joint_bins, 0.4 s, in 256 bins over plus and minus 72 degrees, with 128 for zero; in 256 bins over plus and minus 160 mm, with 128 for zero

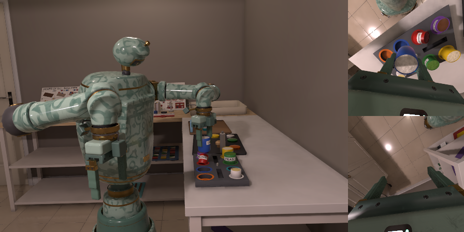R joints 97 98 -77 102 136 -125 48, 341 -564 192, 1 -1 -100, -1 100 -1, 110. L joints 95 17 -83 104 129 -120 103, 425 21 143, 0 1 -100, 42 91 1, 52. Torso joints 309. Base. Camera 751 -1143 490, -36 91 -19, 93 36 -4

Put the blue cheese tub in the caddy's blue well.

128 128 128 128 128 128 128 255 115 122 126 121 111 132 124 97 128 128 128 128
